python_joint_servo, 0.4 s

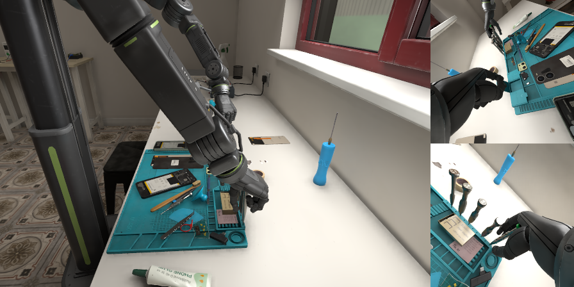R joints 20 67 -77 68 9 1 80, 367 -489 819, -7 7 -99, 100 -3 -8, 24, tips 13 21 104, 20 58 106, 6 58 106, -8 34 55, -18 32 50. L joints 58 -2 -120 53 113 -18 -45, 421 -119 842, -6 0 -100, -13 99 1, 0, tips 28 -65 79, 24 -89 104, 5 -33 54, -8 -32 49, -18 -31 46. Torso joints 924. Base. Camera 189 -866 1180, 25 86 -45, 96 -26 2
right.servo_j([0.351, 1.170, -1.338, 1.188, 0.149, 0.025, 1.398])
right.gripper.move(0.024)
right.move_thumb(0.013, 0.021, 0.104)
right.move_index(0.020, 0.058, 0.106)
right.move_middle(0.006, 0.058, 0.106)
right.move_ring(-0.008, 0.034, 0.055)
right.move_little(-0.018, 0.032, 0.050)
left.servo_j([1.018, -0.038, -2.093, 0.926, 1.979, -0.320, -0.782])
left.gripper.move(0.000)
left.move_thumb(0.028, -0.065, 0.079)
left.move_index(0.024, -0.089, 0.104)
left.move_middle(0.005, -0.033, 0.054)
left.move_ring(-0.008, -0.032, 0.049)
left.move_little(-0.018, -0.031, 0.046)
torso.move(0.924)
base.move(0.000, 0.000, 0.000)

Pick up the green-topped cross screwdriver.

right.servo_j([0.103, 1.212, -1.013, 1.332, 0.077, -0.077, 1.347])
right.move_thumb(0.013, 0.021, 0.105)
right.move_index(0.020, 0.057, 0.106)
right.move_middle(0.006, 0.058, 0.105)
right.move_ring(-0.008, 0.034, 0.054)
right.move_little(-0.018, 0.033, 0.049)
left.move_index(0.024, -0.092, 0.102)
